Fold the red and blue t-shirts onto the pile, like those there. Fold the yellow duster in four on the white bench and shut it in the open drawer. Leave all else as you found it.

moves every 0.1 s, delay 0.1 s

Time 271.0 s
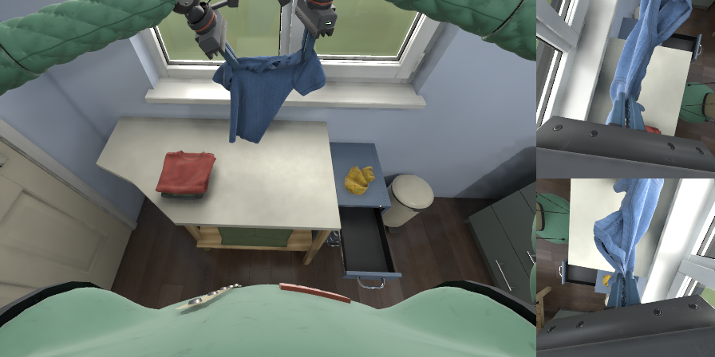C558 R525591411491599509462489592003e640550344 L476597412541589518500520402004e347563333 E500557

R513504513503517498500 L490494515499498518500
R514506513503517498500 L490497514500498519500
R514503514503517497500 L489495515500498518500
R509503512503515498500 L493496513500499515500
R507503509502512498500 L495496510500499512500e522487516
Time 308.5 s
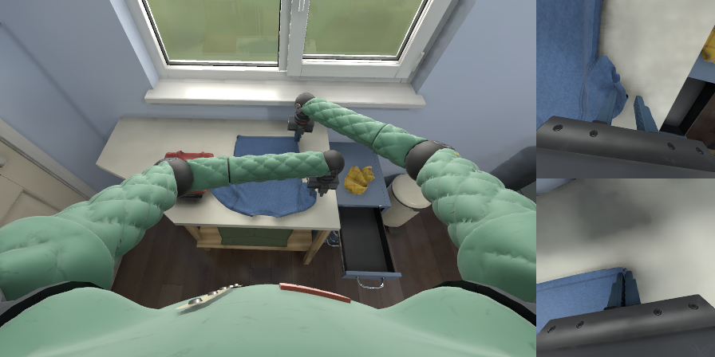C558 R533712439494600500599506492003e606621338 L548711364494600499600506496031e430637336 E500557

hold
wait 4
L498499500
hold
hold
hold
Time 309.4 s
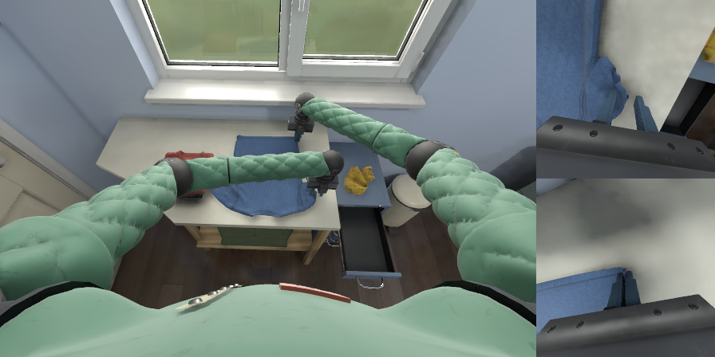C558 R533712439494600500599506492003e606621338 L548711365495600500600505496031e430637336 E500557

hold
L499500499
L499501499
L499501499
L499501499
L499501499
L498501499501500500492
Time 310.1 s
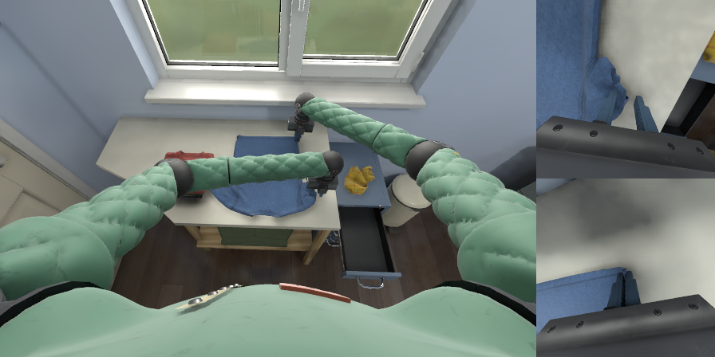C558 R533712439494600500599506492003e606621338 L548712365494600500600505496031e430637336 E500557

L497501499
L496500499500500500484
L495500499
L495501499500500499492
L494501499500500500493
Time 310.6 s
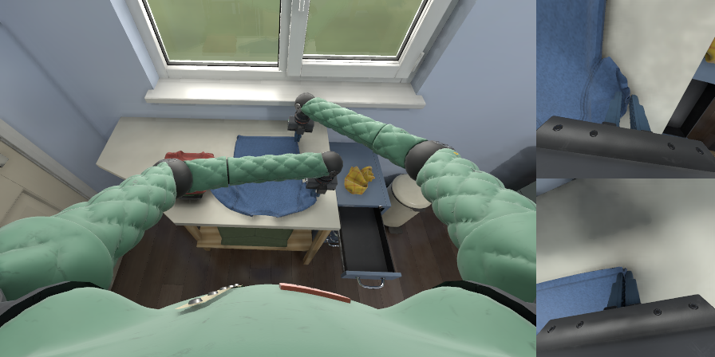C558 R533712439494600500599506492003e606621338 L547712365494600500600506496015e429637336 E500557

L494501499500500500495
hold
hold
hold
hold
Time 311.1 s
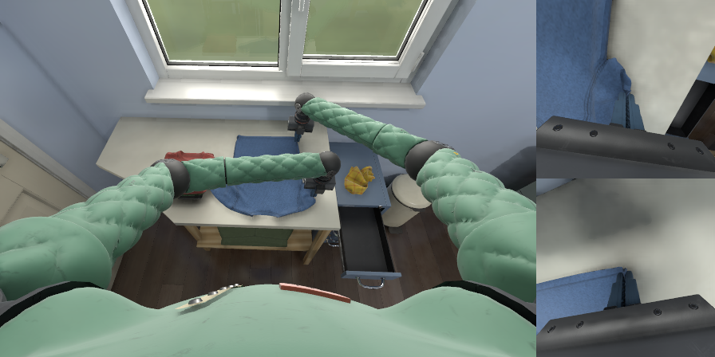C558 R533712439494600500599506492003e606621338 L546712365494600500600506496003e427637336 E500557

hold
R499492499500501498500 L493490499500500498500
R499485499500501495500 L487478499500500495500
R495481499500500491500 L477471500500499491500
R490482499500499487500e477487518 L468471500499499488500
R483486499499499485500e465487522 L461478499499500485500e442496487
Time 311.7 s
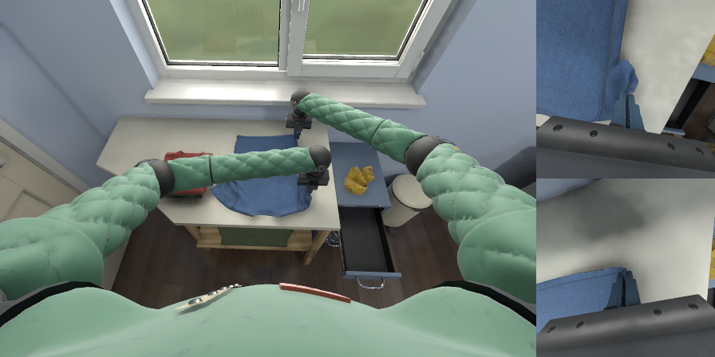C558 R532707439504600500600496491003e604619340 L538703365504600500600496497003e416636335 E500557

R477489500499499483500 L458485500499501483500e438497480
R475494500499499482500 L459492500499500482500e440500473
R474496500499499481500 L460496499499500481500e442500468
R474497500499499480500 L459498499499500481500e444499465
R474500499499499481500 L458500500500500481500e447497463
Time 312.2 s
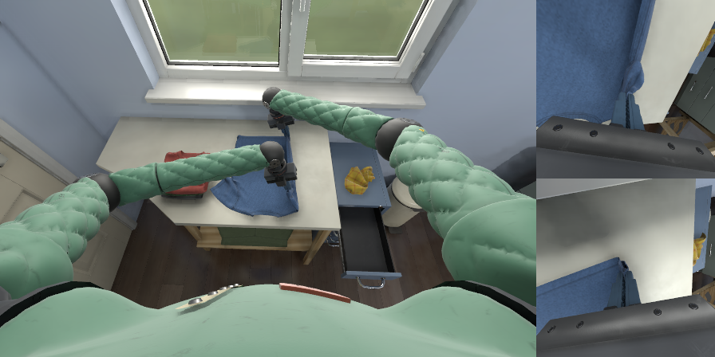C558 R521704440536593498593464494003e586613350 L517698365536593498593464497003e384635322 E500557

R475503500499499482500 L457505500500500481500e451496463
R478506500499499483500 L459508500499500483500
R481507499499499488500 L462515500499500488500
R487507498500499493500 L469518500500500492500
R494507498500499495500 L477518500500499496500
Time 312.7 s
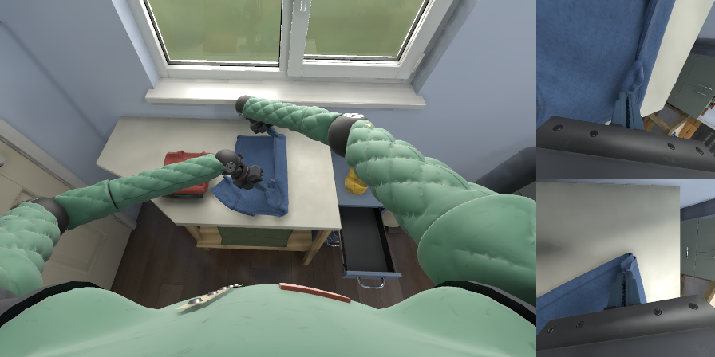C558 R509707440561579497579438496003e555612354 L496703366561579497579438497003e359633302 E500557

R497505498500499497500 L485515499500499498500
R499502498 L492509499500500499500
R500500498500500500500
hold
hold
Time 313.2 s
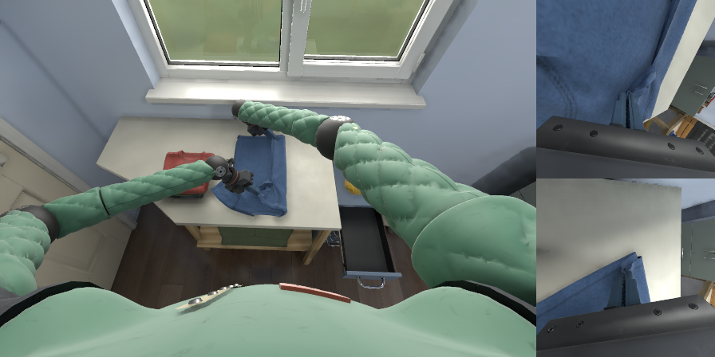C558 R507709440564576497576435497003e546613352 L489709366564577498577436498003e354633297 E500557

hold
hold
L502499498
L503499498
L503499499
hold
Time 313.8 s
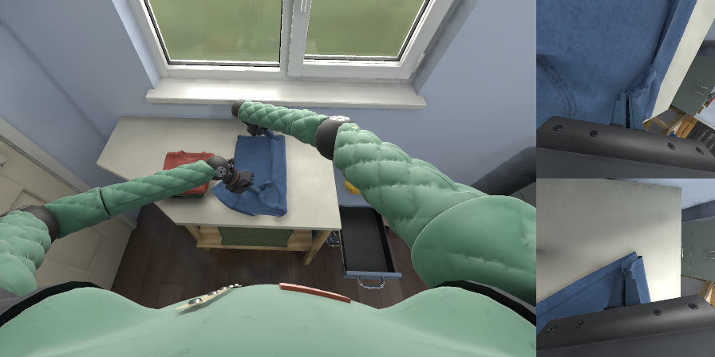C558 R507709440564576497576436497003e546613352 L489709366564577498577436498003e355633297 E500557

hold
hold
R500497498500500500518 L496497499500500500517
R495496497500499500522 L489496499501501500522
R479492498500499501500 L475493500501500501500
R463488498500500504514 L463489500499499503504e479481495
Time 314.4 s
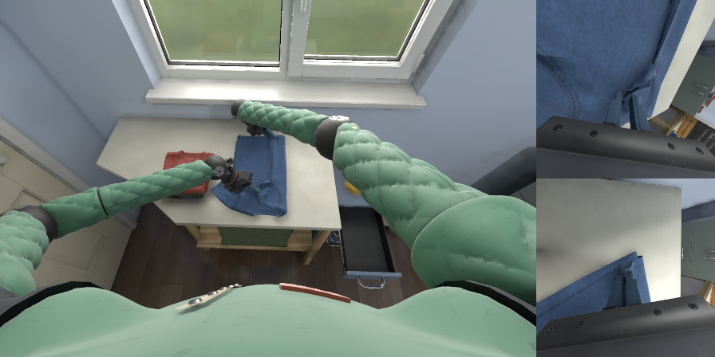C558 R506709440564576498576436497015e545613352 L487708366564577498577436497024e353632296 E500557

R460483499501500509500 L463483499498496509500
R465480499501500515505 L470477498497494515503
R471478499501500518500 L477474496497493518500
R474479499501500518500e505493505 L480474495497493518503
R474485499500500517500 L480481496497493518500
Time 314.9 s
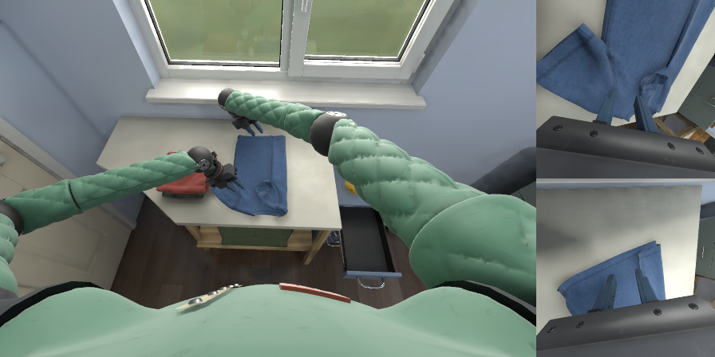C558 R487700441548588499588452497034e545610354 L470699366548588500587452506031e344620295 E500557

R475490500500500516500 L478489496497492517500
R474495499501500515500 L477495496497491517500
R476499499501500514503 L477498497498490516500
R480502499500500513500 L479500497499490515500
R485504499500500511500 L483501497499492514500
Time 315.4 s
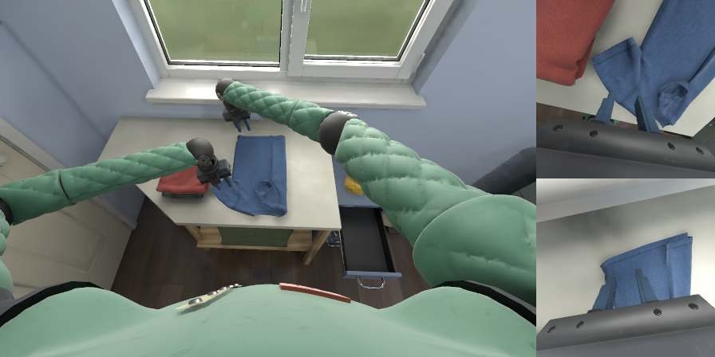C558 R471696441520598500598480497037e548611354 L456694364518598501596482523034e341615299 E500557

R489504499501500509500 L488501498499494511500
R493503499501500507500 L491501499500495508500
R496501498 L495500498500497505500
hold
L500498499
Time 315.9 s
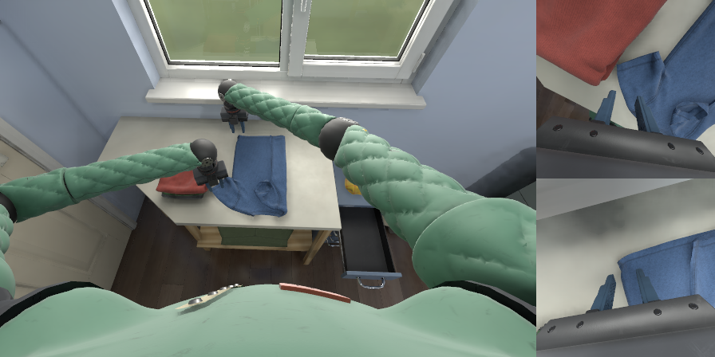C558 R465699441506600500600494497037e549615352 L449695363500600500594499534034e342615300 E500557

hold
hold
hold
R501510498500500501500 L498515501500495499500e503504500
R501521498 L495530503500490498500
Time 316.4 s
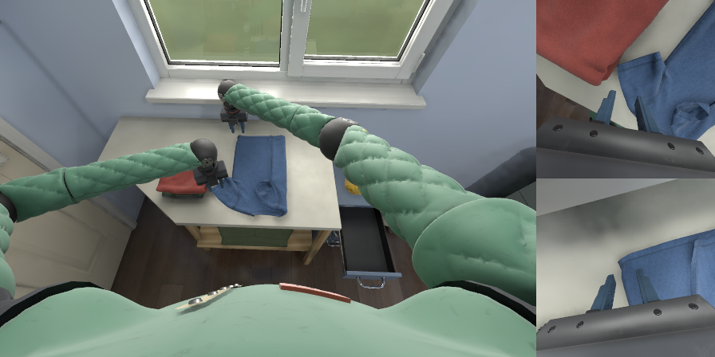C558 R465700441506600500600494497037e549615352 L449696363501600500594499535034e343615300 E500557

R500525497 L494535504501489498500
R499522497 L494532503501490498500
R501513497 L497519501501494499500
R501502498
L502499499
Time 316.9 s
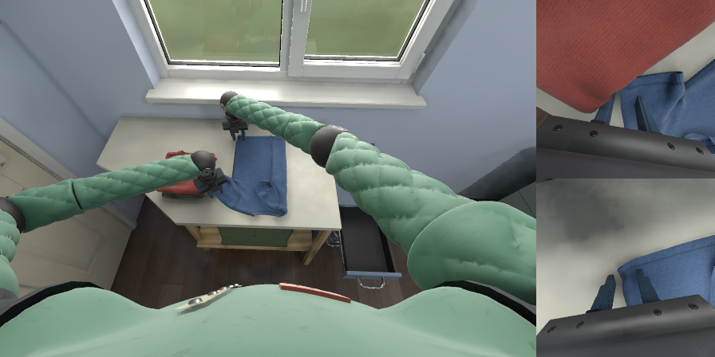C558 R465711440505600500600495497037e544618349 L446711365504600501587496550034e344621296 E500557

hold
hold
R501499499
R501501499 L500501500
R501501498 L501502499
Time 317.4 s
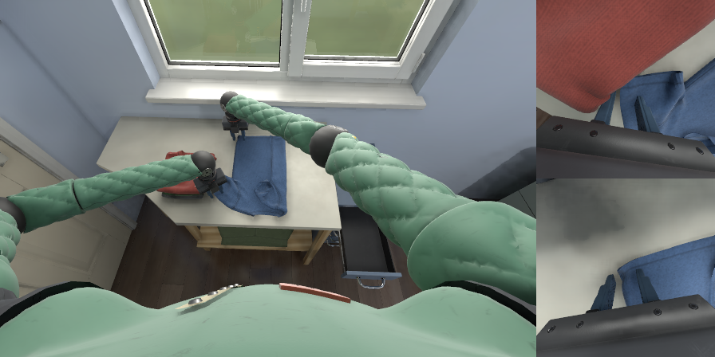C558 R465712441505600500600495497037e543618349 L446712365503600502587496550034e344621296 E500557

R501501498 L502501499
R502501498 L501501499
R502501498500500501492 L501501499500500500493
R503499499 L502500499
R504499499500500500486 L502500500500500500487
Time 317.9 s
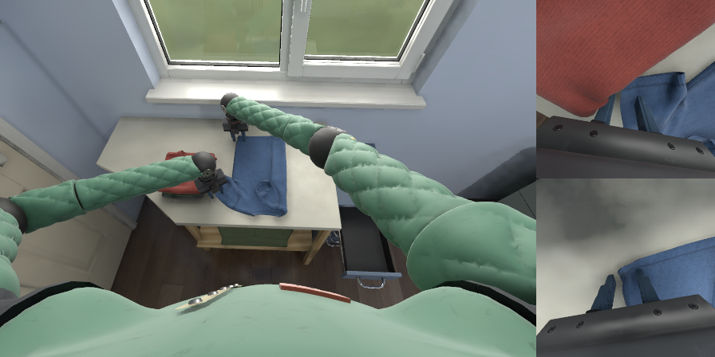C558 R465713441504600500600496497036e542619349 L446713365504600501587496550030e345622296 E500557

R505500499 L502500500
R504500498500500500490 L503500501500499500492
R504500498500500500490 L503501501
R504501498500500500494 L503501500500500501493
R506501498500500500494 L504501501500500501493
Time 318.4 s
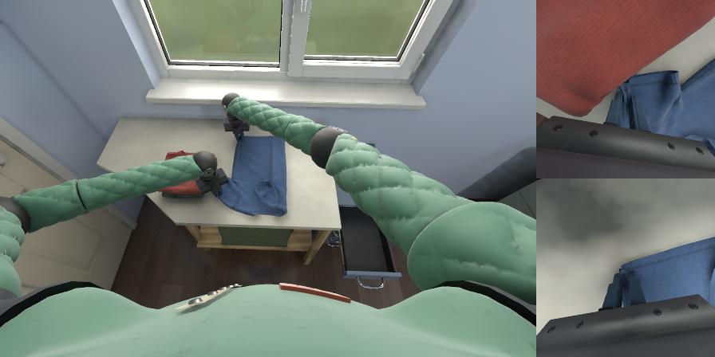C558 R466713441505600500600495497006e544619349 L448713367504600502587496550004e346623298 E500557

R507501498 L504502502
hold
L502501500
hold
hold
hold
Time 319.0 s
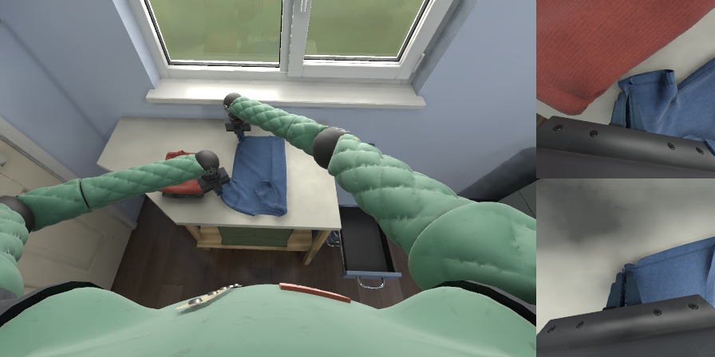C558 R468713441505600500600495497005e545619349 L449713367503600501586496550004e347623299 E500557

R503496499500500502500 L505489499500503501500
R503490499500501504500 L511478498499506502500
R503487498500501507500 L518473499499509505500
R504485498500500509500 L524472498499512509500
R510489498501500510500 L526478497499513511500
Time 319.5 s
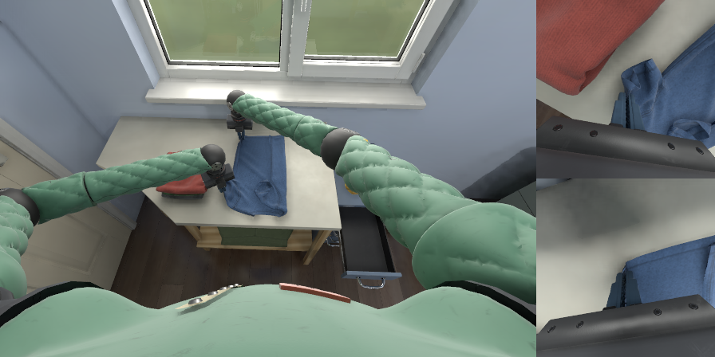C558 R469709440497600500600503496004e551621348 L454704366498600500591502541003e349622302 E500557

R511491498501500512500 L528484497499514512500e531501534
R513494498500500513500 L528490498498514513500e535502535
R512495499500500514500 L527494499498513513500e538503534
R513498498501500513500 L525496498497512513500
R513497498501500513500 L525497498496512514500
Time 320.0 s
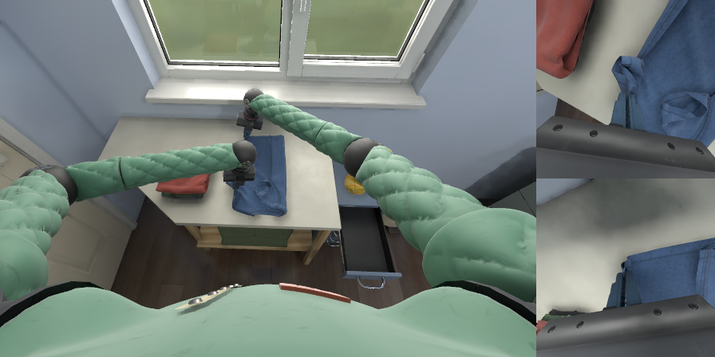C558 R474706440475597501597525496004e567626345 L468698366475597501596525516003e364622319 E500557

R513497498500500514500 L526497498496512514500
R514498499500500514500 L527498498496513513500e545499529
R514500498501500513500 L527500498495512513500e546487535
R513500499501500513500 L527501498494512513500e550477541
R513502498501500512500 L527503498493512512500e553473541
